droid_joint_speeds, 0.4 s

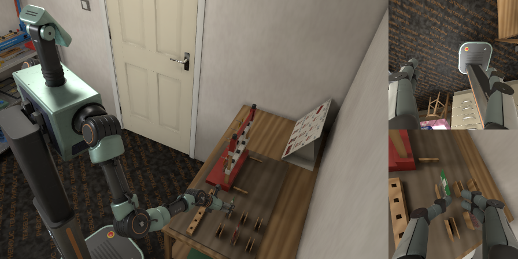R joints -19 39 92 7 -31 104, 470 -514 142, 69 -26 -68, 0 -94 35, 16, tips 0 -11 146, 12 23 147, -12 23 146. L joints -32 4 135 1 -103 89, 242 255 185, 0 4 -100, -5 -100 -4, 126, tips 0 75 145, 12 -74 147, -12 -74 147. Torso joints 916. Base. Camera -250 -943 1329, 55 51 -66, 71 -70 5

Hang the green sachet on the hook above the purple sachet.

[0.02, -0.02, -0.01, 0.00, 0.00, -0.02, 0.86, 0.000, 0.000, 0.000, 0.000, 0.000, 0.000, 0.000, 0.000, 0.000, 0.00, 0.00, 0.00, 0.00, 0.00, 0.00, 0.00, 0.000, 0.000, 0.000, 0.000, 0.000, 0.000, 0.000, 0.000, 0.000, 0.000, 0.000, 0.000, 0.000]
